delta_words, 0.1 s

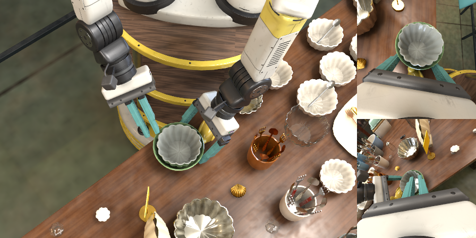R -25 961 402, 41 72 -56, -91 28 -30, 13. L 83 1072 416, -42 88 -23, -49 0 87, 99. Camera 1103, 4 91 41, 100 -4 0

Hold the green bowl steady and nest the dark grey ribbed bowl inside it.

R left 14 up 43 away 9 tipaway 0 L near 1 close 1
